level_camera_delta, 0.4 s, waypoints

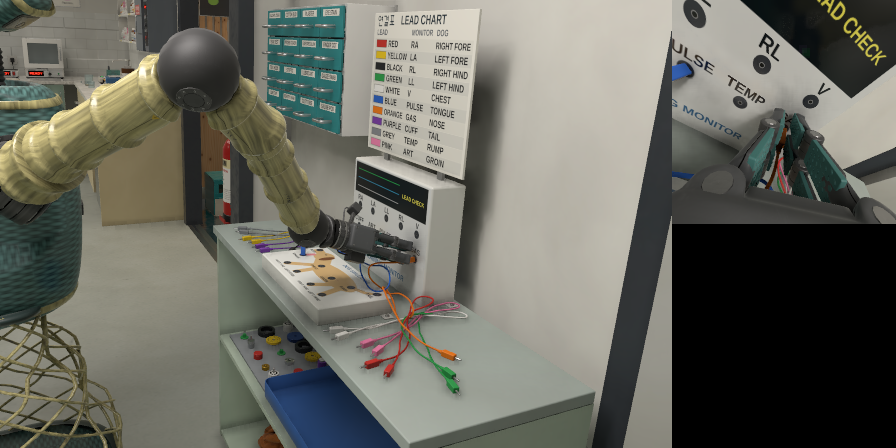R 166 445 1286, 90 31 31, 41 -35 -84, 11. Base. Camera 1328, 1 29 96, 100 -4 0

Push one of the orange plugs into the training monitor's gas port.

R507500505500500500489 B500500500
